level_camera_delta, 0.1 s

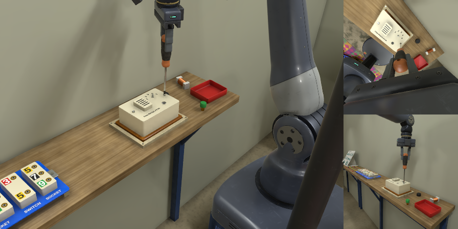R 4 466 1030, 2 100 0, -29 0 96, 31. Base. Camera 720, 2 57 82, 100 -4 0

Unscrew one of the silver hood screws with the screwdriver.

R501503499501440499491 B500500500
